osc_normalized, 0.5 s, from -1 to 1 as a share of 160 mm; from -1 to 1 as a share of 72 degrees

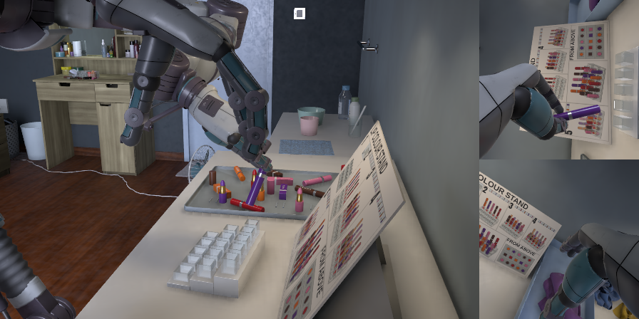R 622 -309 332, 0 0 -100, 100 0 0, 119, tips 21 -14 152, 30 130 154, 6 130 155. L 638 43 194, 56 39 -73, -68 73 -13, 2, tips 21 -42 153, 24 -72 155, 9 -56 79. Base. Camera 793 -796 462, -22 93 -30, 97 23 0

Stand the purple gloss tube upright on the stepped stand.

[0.000, 0.000, 0.000, 0.000, 0.000, 0.000, -1.00, 0.000, 0.000, 0.000, 0.000, 0.000, 0.000, 0.000, 0.000, 0.000, -0.035, -0.073, -0.228, 0.052, -0.028, -0.043, 1.00, 0.002, 0.029, 0.011, 0.000, -0.032, 0.012, 0.000, 0.006, 0.020, 0.000, 0.000, 0.000]
